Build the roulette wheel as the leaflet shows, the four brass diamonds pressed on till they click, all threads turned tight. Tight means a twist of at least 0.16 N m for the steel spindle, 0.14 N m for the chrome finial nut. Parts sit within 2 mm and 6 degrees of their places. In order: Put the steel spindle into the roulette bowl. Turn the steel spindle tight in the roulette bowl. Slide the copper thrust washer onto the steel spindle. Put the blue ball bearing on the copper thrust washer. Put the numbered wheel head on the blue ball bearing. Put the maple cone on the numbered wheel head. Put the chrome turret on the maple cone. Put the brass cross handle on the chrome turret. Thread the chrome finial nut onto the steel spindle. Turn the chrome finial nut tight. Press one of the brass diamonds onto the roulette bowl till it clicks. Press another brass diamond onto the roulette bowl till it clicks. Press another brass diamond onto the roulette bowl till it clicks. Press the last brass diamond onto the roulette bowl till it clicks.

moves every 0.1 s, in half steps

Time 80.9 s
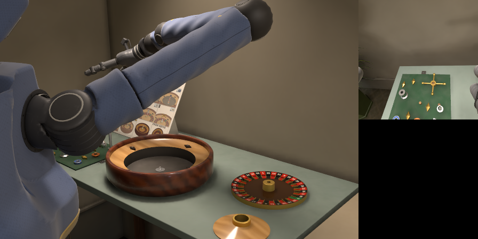C518 R422594694422552536555529578152t500408677i515590678m485590678e547530568

R498498498
R496494498
R496484498e502492500
R496474500e502480500
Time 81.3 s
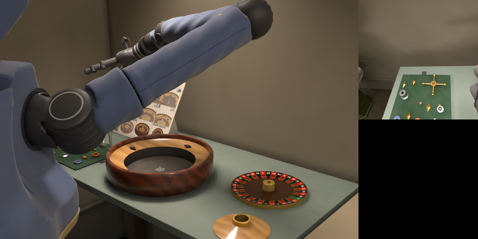C518 R422593694422552536555530578152t500408677i515590678m485590678e547529568

R496464500e502470500
R498456498e502466498
R498448498e502462498
R498450498e502464500
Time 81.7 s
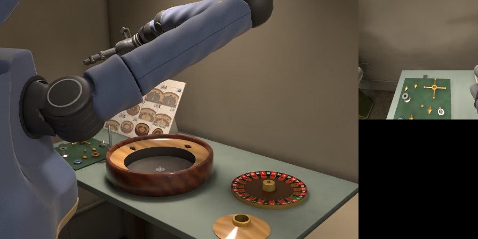C518 R422584694422552536555530578152t500408677i515590678m485590678e547520567

R496456498e502464500
R496458498e502466500
R496458500e502466500
R498460500e502468500
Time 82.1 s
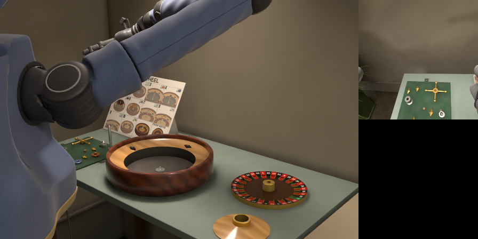C518 R422575694422552536555530578152t500408677i515590678m485590678e547511567

R496462498e504470500
R496458498e504466500
R496456498e502462500
R496456498e502464500
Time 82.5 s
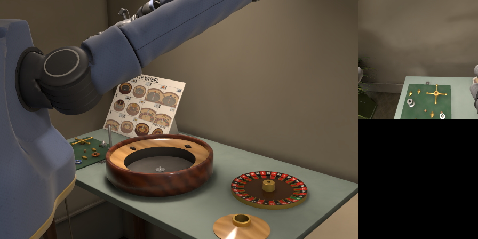C518 R422566694422552536555530578152t500408677i515590678m485590678e547503567

R496458498e502466500
R498460498e502466500
R498458498e502466500
R496458498e502466500
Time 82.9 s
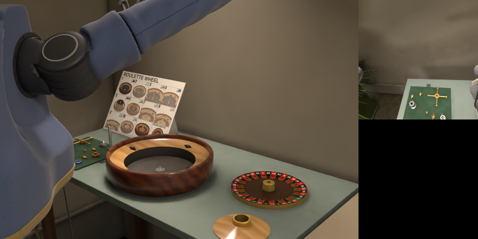C518 R422557694422552536555530578152t500408677i515590678m485590678e547494567

R496460498e502468500
R496462500e502470500
R498464500e504472500
R496472498e504472502
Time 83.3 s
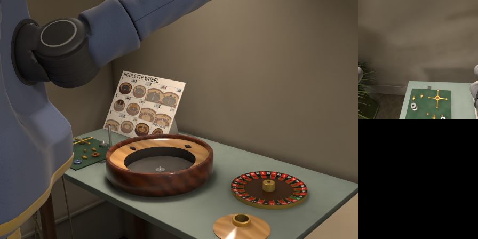C518 R422549694422552536555530578152t500408677i515590678m485590678e547486567

R496484498e504482502
hold
hold
hold
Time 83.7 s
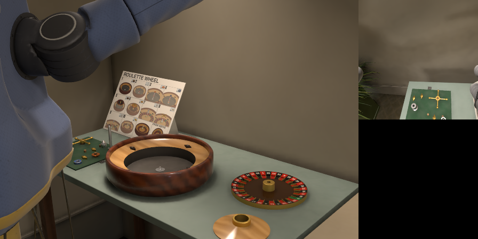C518 R422548694422552536555530578152t500408677i515590678m485590678e547483568

hold
hold
R493522505493504495500t500508500i500492500m500492500
R490550513483508490500t500512500i500488500m500488500
R488578519475514487500t500511500i500489500m500489500
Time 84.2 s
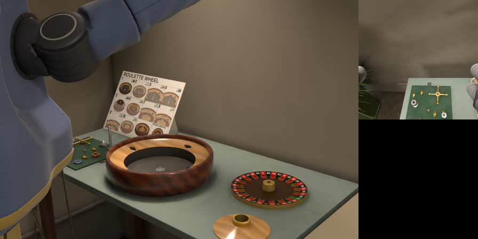C518 R422553695425556534558532574144t500416677i515582679m485582679e544482572

R489596521470518482500t500509499i500490499m500490499e458488561
R490606517468520480500t500507499i500489499m500489499e447482568
R490608513468520478500t500506500i500489500m500489500e450502574
R493610507469522476500t500506500i500488500m500488500e454520577
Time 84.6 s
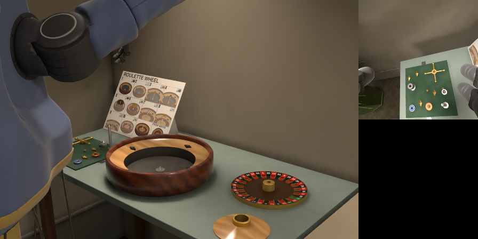C518 R420577699438573528573539556121t500426677i515569678m485569678e534480587

R496610503469524474500t500507500i500488500m500488500
R494610499469524470500t500508500i500488500m500488500
R493608495472524468500t500508500i500488500m500488500e433524584
R494610487472526466500t500509500i500488500m500488500e429534586
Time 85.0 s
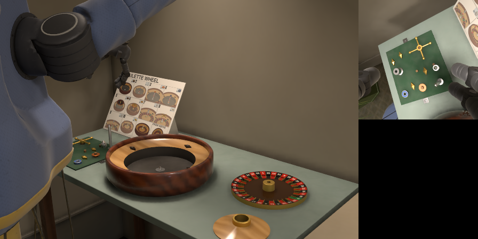C518 R420603700459589519588533533098t500435677i515555678m485555678e521484604

R498612482472528464500t500509500i500488500m500488500e410520588
R497606477475528461500t500509500i500488500m500488500
R495598473479526459500t500509500i500488500m500488500e397532586
R496580471485522462500t500510500i500488500m500488500e416548572
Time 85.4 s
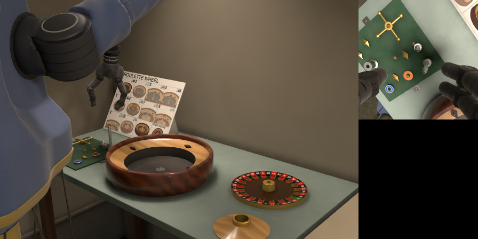C518 R421625696484598507598515511076t500444677i515542678m485542678e501489623

R495556475488516470500t500511500i500495500m500495500
R498526486494508483500t500512500i500495500m500495500
R497506494t500512500i500496500m500496500
Rt500512500
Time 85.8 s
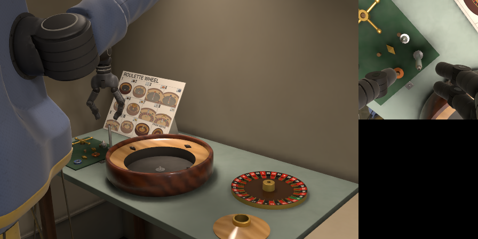C518 R421636692502600501600498500051t500459677i515533678m485533678e491493630

Rt500504499i500496499m500496499
Rt500515496i500487497m500487497
Rt500504499i500498499m500498499
Rt500513497i500492498m500492498
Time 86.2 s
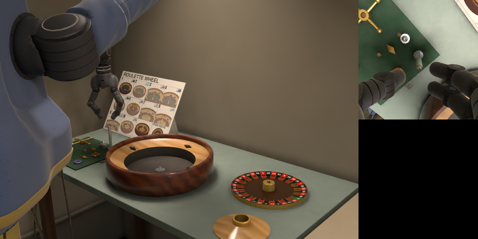C518 R421636692502600501600498501029t500472675i515524676m485524676e491493630

R496496498t500496502i500507502m500507502
Ri500506502m500506502
R496496498
hold
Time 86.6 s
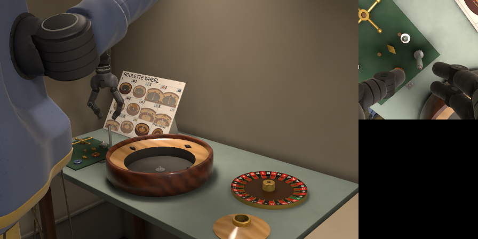C518 R421635692502600501600498501039t500469676i515530678m485530678e491493630

hold
R498530500
R498564502
R498584502500502498500
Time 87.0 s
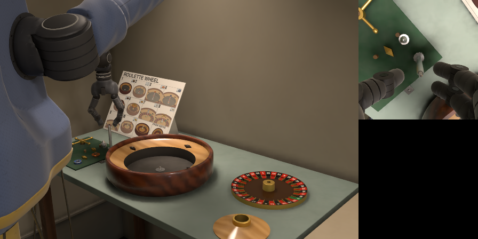C518 R421645692502600500600498500040t500468676i515530678m485530678e490498632

R498592500
R498594498500500500500
R499588496e502578516
R498570498e513584510
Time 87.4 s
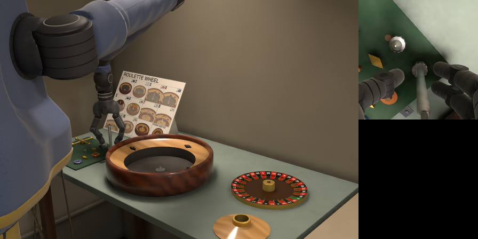C518 R421665692502600499600498500040t500468676i515530678m485530678e488514637

R499550496
R500524498
hold
hold
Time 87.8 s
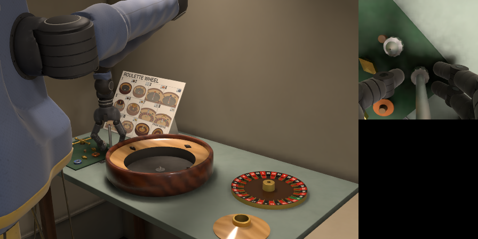C518 R421671692502600500600498500040t500468676i515530678m485530678e489521637

hold
hold
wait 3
R498500498t500505500i500495500m500495500
R496504498
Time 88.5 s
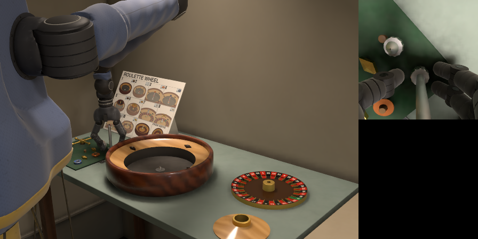C518 R421671692502600500600498500038t500469676i515530678m485530678e490521637

R496504498i500494500m500494500
Rt500504500i500494500m500494500
Rt500504500i500495500m500495500
Rt500504500i500494500m500494500
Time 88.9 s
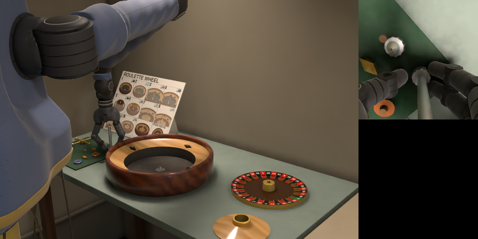C518 R421671692502600500600498500027t500474676i515523678m485523678e490522637

Rt500504500i500494500m500494500
Rt500504501i500498500m500499500
Rt500505500i500500499
Rt500505500
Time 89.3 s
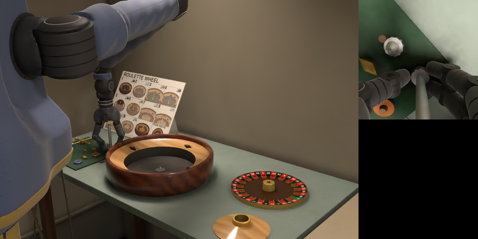C518 R421671692502600500600498500021t500477677i515521679m485521679e490522637

Rt500506499
Rt500509497i500491498m500491497
Rt500517493i500484495m500483494
Rt500524489i500478492m500477491
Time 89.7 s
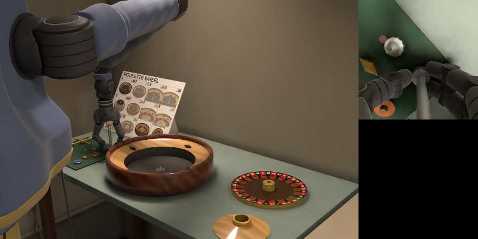C518 R421671692502600500600498500016t500480676i515519678m485520678e490522637

Rt500523489i500480492m500479492
Rt500524489
hold
hold
R500490498
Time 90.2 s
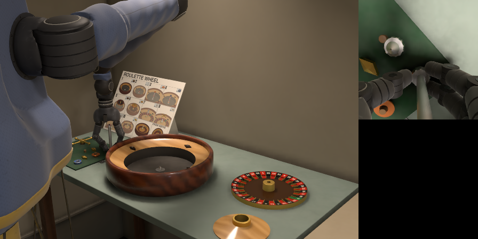C518 R421671692502600500600498500015t500481676i515518678m485519678e490522637

R498478498
R498466498
R498462498
R498472498
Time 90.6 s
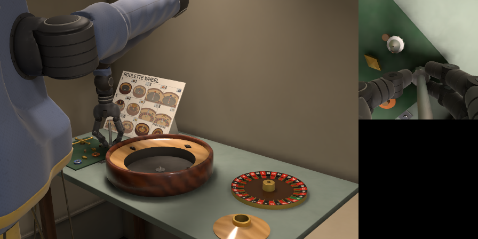C518 R421666692502600500600498500015t500481676i515518678m485519678e491518636

hold
hold
hold
hold
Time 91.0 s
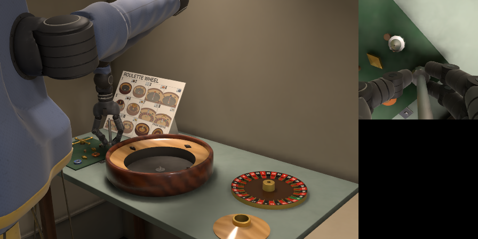C518 R421665692502600500600498500015t500481676i515518678m485519678e491517636

hold
R496496498
hold
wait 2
R498466498
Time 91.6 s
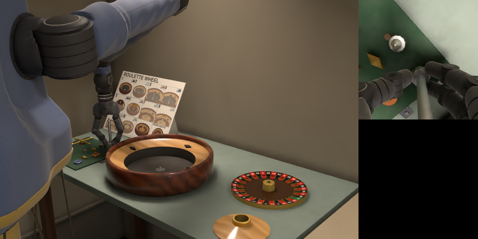C518 R421664692502600500600498500015t500481676i515518678m485519678e491517636

R500434496
R510410485
R524406471
R549430450
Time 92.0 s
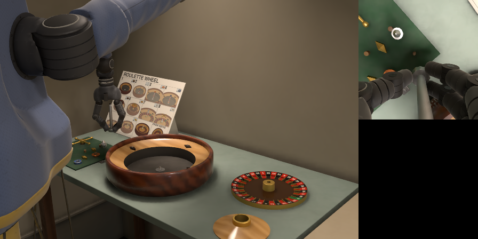C518 R425646687502600501600498500015t500481676i515518678m485519678e497506631

R567464428e573470447
R577488417e582486442
R579496417e582494440
R579500417e581496435
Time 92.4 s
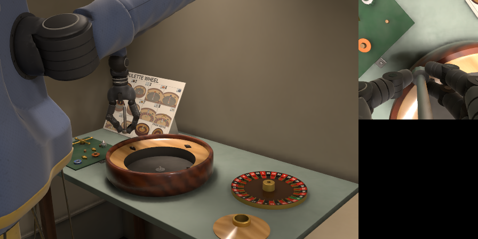C518 R443644670502600501600498500015t500481676i515518678m485519678e514501618

R579500417e579498431
R579500415e578504427
R577502415e576506423
R577510417e572514422
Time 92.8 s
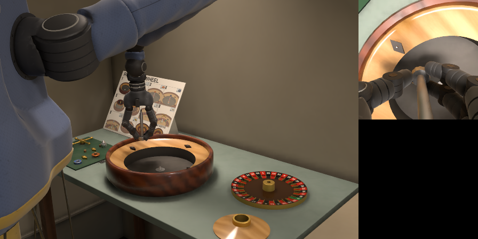C518 R460645651502600501600498500015t500481676i515518678m485519678e532500601

R577518419e570518420
R572526422e564524423
R565530428
R549524444e553542434
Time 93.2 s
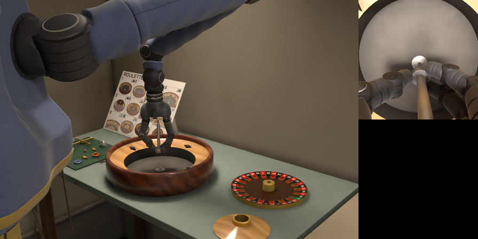C518 R476651635502600500600498500015t500481676i515518678m485519678e547505583

R533516462e543550447
R517508480e526534469
hold
hold
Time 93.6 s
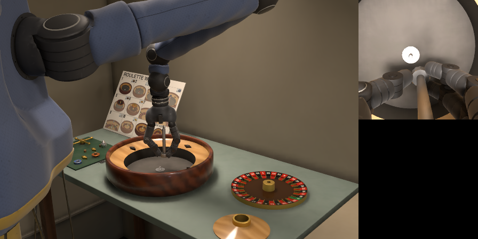C518 R480653631502600500600498500015t500481676i515518678m485519678e552512576

hold
R489516505e501532508
R482536512500500498500e500558520
R480544516e497566524
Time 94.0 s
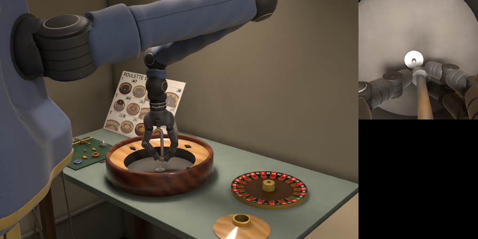C518 R478659633503600500600497500015t500481676i515518678m485519678e552518579

R480538516500500498500e498562520
R487528508e496546514
R492516501e500524504
R496510498e500514500
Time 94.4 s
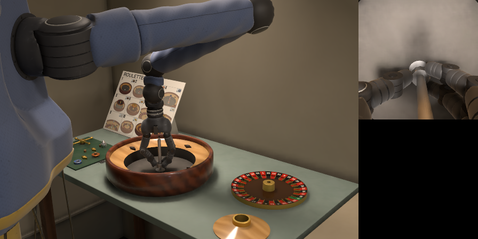C518 R475665635503600500600497500015t500481676i515518678m485519678e551527583

R498508498e500508500
R498504500
hold
hold
hold
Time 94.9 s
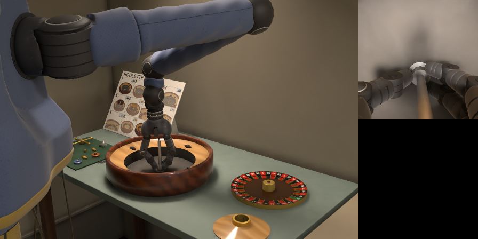C518 R475667635503600500600497500015t500481676i515518678m485519678e550527583

Rt500523489m500479491
hold
Rt500522490i500482493m500480492
R498500498t500520491i500483493m500481492
R498502500500522498500i500483494m500482493
R498500500500560498500t500519492i500484494
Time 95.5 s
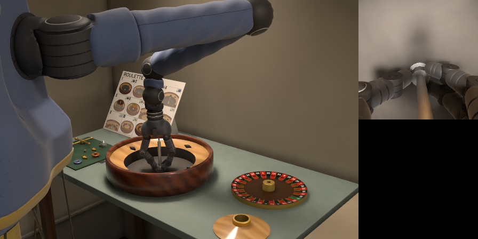C518 R475667635504600500599496487015t500481676i515518678m485519678e550528584

R498498502500586500500m500483493
R500498502502594500500t500518492i500485494e505514493
R500498500502596500500
R500498500500596500500
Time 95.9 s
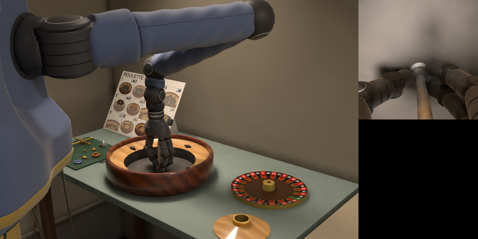C518 R476667636502600498566497425015t500481676i515518678m485519678e551531582

R500498500500596500500e505516491
R500498500500596498500m500484494
R500498498500598498500
R500498498500598500500e513516479
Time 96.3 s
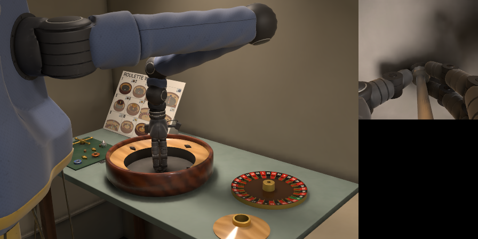C518 R476667636500600497498497400015t500481676i515518678m485518678e553535580

R500498498502598500500
R500498496502596500500
R500498496500594500500e510512483
R499498496500594500500
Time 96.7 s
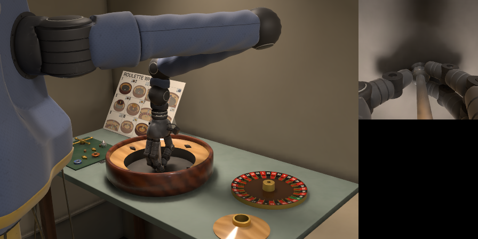C518 R477667636498600498431497427015t500481676i515518678m485518678e555537577

R499498496500596500500
R499498496500596500500e508516483
R497498496500596500500
R497496496500594500500e508508485
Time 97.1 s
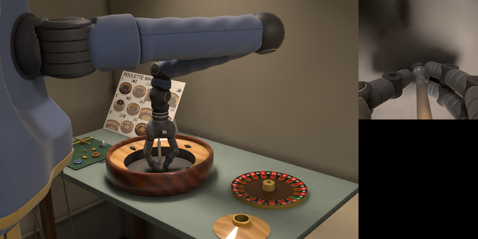C518 R477667635497600500400497492015t500481676i515518677m485518678e557540573

R497498496500594500500
R497498496500594498500
R497496496500592500500e503510490
R495498495502590500500
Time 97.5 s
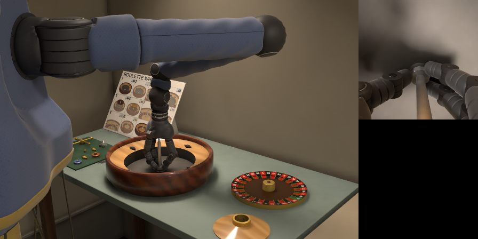C518 R477667635498600502419497559015t500481676i515517677m485518678e557542571

R494498497502590500500
R494496497500592500500e500510498
R494498497500592500500
R494498499500590500500
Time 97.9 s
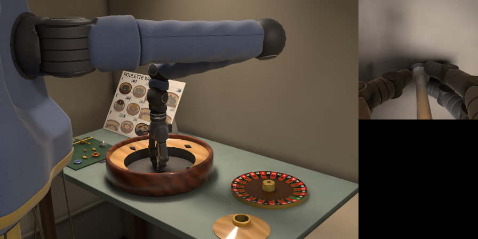C518 R476668634499600503468497595014t500481676i515517677m485518678e557544571

R494496499500590500500e498508504
R494496499500592500500
R496496500500568500500
R496498500500530500500
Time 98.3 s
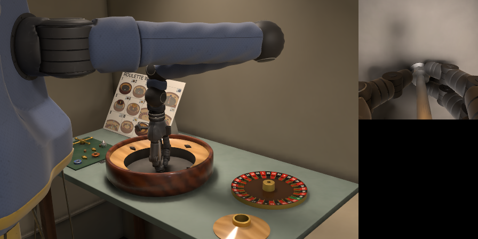C518 R476667634501600503530497595014t500481676i515517677m485518678e557546572

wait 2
Rt500513495i500491497m500489496
Rt500504499i500497499m500497499
Rt500499500i500501500m500501500
Rt500498500i500502500m500502500
Rt500497500i500503500m500503500
